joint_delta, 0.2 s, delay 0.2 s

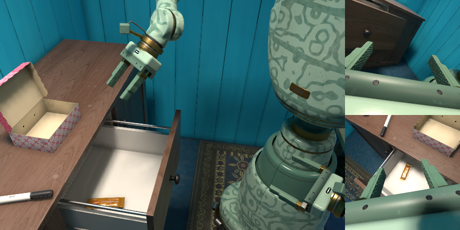R joints 62 58 -74 116 45 -74 -90, 554 -269 395, 74 0 -67, 1 -100 0, 70. L joints -13 27 -22 88 141 -70 91, 260 94 211, 19 -98 -7, -96 -20 21, 110. Torso joints 357. Camera 797 333 809, -45 -64 -62, -82 57 0

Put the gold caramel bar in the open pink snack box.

R554526528558579435505500 L497513498528502516490500 T457
